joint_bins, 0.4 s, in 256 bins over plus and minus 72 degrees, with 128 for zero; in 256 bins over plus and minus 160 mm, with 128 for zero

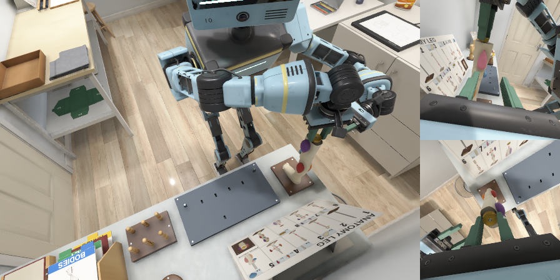R joints 143 -2 -99 61 -63 94 78, 533 49 320, 0 0 -100, -28 -96 0, 28. L joints 69 53 -37 101 -40 61 -70, 498 166 252, 1 -100 -10, -100 -1 -1, 45. Torso joints 395. Base. Camera 791 -359 907, -56 14 -82, 39 91 -11

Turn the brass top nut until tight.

135 126 116 128 139 122 208 0 128 128 128 128 128 128 128 104 127 128 128 128
